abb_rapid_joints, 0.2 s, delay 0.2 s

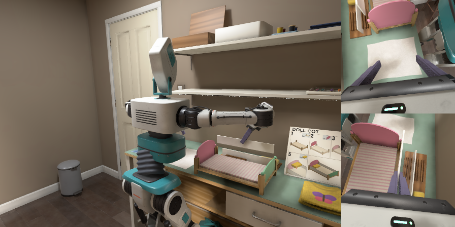R joints 96 68 -96 87 -59 81 -76, 470 -313 177, -2 49 -87, 100 5 1, 5. L joints 82 62 -77 133 -81 73 -20, 330 120 177, 0 -42 -91, -100 0 0, 128. Torso joints 331. Base. Camera -780 -841 610, 72 67 -18, 67 -74 -4
T_ROB_R: MoveAbsJ [95.6,67.8,-96.2,87.3,-59.4,80.8,-76.0], vmax, fine, tool0;
T_ROB_R: g_MoveTo 5.2;
T_ROB_L: MoveAbsJ [81.9,61.6,-77.3,132.8,-80.7,73.0,-20.1], vmax, fine, tool0;
T_ROB_L: g_MoveTo 128.0;
Set_torso [330.8];
Set_base [0.0,0.0,0.0];

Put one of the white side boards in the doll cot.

T_ROB_R: MoveAbsJ [95.4,68.3,-96.1,87.9,-59.3,80.9,-76.0], vmax, fine, tool0;
T_ROB_R: g_MoveTo 0.4;
T_ROB_L: MoveAbsJ [81.9,61.6,-77.3,132.9,-80.7,73.0,-20.0], vmax, fine, tool0;
Set_base [-0.1,0.0,0.0];
